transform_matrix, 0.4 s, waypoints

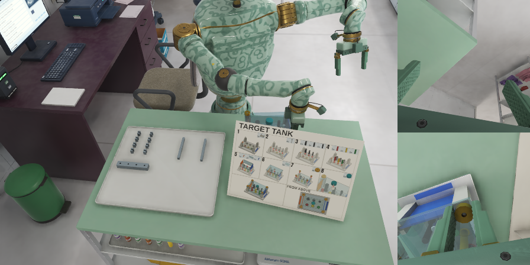R 566 62 113, 0 1 -100, 91 -42 0, 22. L 429 379 230, 38 0 -92, 0 100 0, 110. Base. Camera 1312 -477 1056, -67 13 -73, 28 96 -8
right matrix: 0.420 0.908 0.003 0.566 0.908 -0.420 0.008 0.062 0.009 0.000 -1.000 0.113; gripper: 0.022
left matrix: -0.923 -0.003 0.384 0.429 -0.004 1.000 -0.003 0.379 -0.384 -0.005 -0.923 0.230; gripper: 0.110
base: 0.000 0.000 0.000

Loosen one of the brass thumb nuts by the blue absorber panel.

right matrix: 0.403 0.915 0.004 0.565 0.915 -0.403 -0.001 0.060 0.001 0.004 -1.000 0.113; gripper: 0.036
left matrix: -0.923 -0.003 0.384 0.428 -0.004 1.000 -0.003 0.378 -0.384 -0.004 -0.923 0.231
